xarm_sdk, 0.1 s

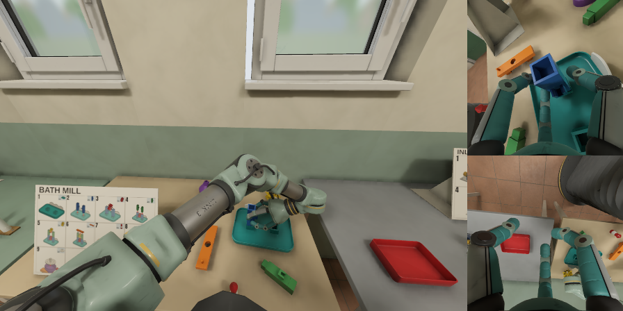R 348 -290 305, 0 0 -100, 0 100 0, 48, tips 0 -55 149, 18 10 148, -18 10 148. L 504 172 83, -25 78 -57, 95 30 -1, 38, tips 0 47 146, 15 -8 147, -15 -9 146. Base. Head 28 30. Camera 106 40 609, 76 41 -50, 47 -88 0
right.set_servo_cartesian([347.8, -290.2, 304.8, 179.9, -0.1, -180.0])
right.set_gripper_position(285)
right.move_thumb(0.0, -54.9, 149.0)
right.move_index(17.6, 10.2, 148.2)
right.move_middle(-17.6, 10.1, 148.2)
left.set_servo_cartesian([504.0, 171.7, 83.2, -179.2, -55.5, 107.1])
left.set_gripper_position(229)
left.move_thumb(0.0, 47.0, 146.1)
left.move_index(14.9, -8.4, 146.5)
left.move_middle(-15.1, -8.6, 146.5)
base.move(0.0, 0.0, 0.0)
head.move(28.0, 29.7)

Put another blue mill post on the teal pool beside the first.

right.set_servo_cartesian([348.0, -290.2, 304.8, 180.0, 0.0, -180.0])
right.set_gripper_position(230)
right.move_thumb(0.0, -46.5, 147.1)
right.move_index(15.8, 9.0, 147.6)
right.move_middle(-15.8, 9.0, 147.6)
left.set_servo_cartesian([504.2, 171.7, 83.0, -179.3, -55.5, 107.1])
left.set_gripper_position(230)
left.move_thumb(0.0, 47.2, 146.1)
left.move_index(14.8, -8.7, 146.9)
left.move_middle(-15.3, -8.5, 146.4)
base.move(-0.1, 0.0, 0.0)
head.move(27.9, 29.7)
